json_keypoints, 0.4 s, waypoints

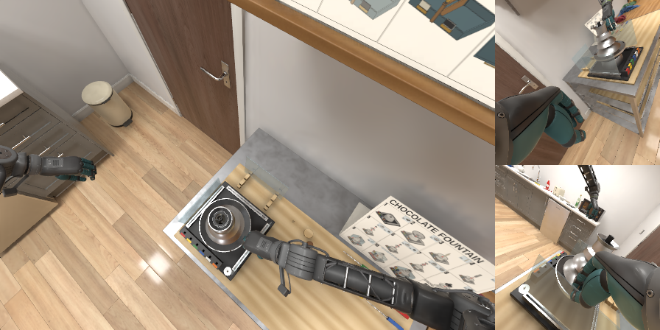R 219 -15 211, -3 14 -99, 49 86 10, 0, tips 15 39 124, 21 54 125, 5 52 125, -12 49 122. L 457 581 261, -1 0 -100, -34 94 1, 14, tips 15 -32 124, 21 -61 125, 4 -61 125, -13 -61 122. Base. Head 0 68. Camera 217 0 984, 37 0 -93, 0 -100 0
{"right": {"points": [223.0, -31.5, 329.6, 214.1, -23.7, 209.7, 224.0, -6.4, 211.8], "thumb": [15.2, 39.3, 123.8], "index": [21.1, 54.3, 125.1], "middle": [4.5, 52.2, 124.5], "ring": [-12.2, 49.1, 121.6]}, "left": {"points": [458.0, 580.8, 381.4, 451.2, 597.2, 261.5, 462.9, 565.5, 261.3], "thumb": [14.9, -32.3, 124.2], "index": [21.2, -61.4, 125.2], "middle": [3.8, -60.9, 125.2], "ring": [-12.9, -61.1, 121.7]}, "base": [0.0, 0.0, 0.000], "head": [-0.002, 1.190]}

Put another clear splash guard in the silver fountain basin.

{"right": {"points": [240.7, -43.7, 329.7, 231.7, -35.7, 209.9, 241.7, -18.5, 212.0], "thumb": [13.4, 54.3, 117.8], "index": [20.0, 45.2, 121.5], "middle": [4.7, 49.2, 122.9], "ring": [-11.7, 47.6, 120.3]}, "left": {"points": [458.4, 581.3, 381.7, 451.9, 597.5, 261.7, 463.2, 565.3, 261.6], "thumb": [14.9, -32.1, 124.2], "index": [21.3, -61.2, 125.2], "ring": [-12.8, -61.2, 121.6]}, "base": [-0.3, -0.3, 0.000], "head": [-0.005, 1.190]}
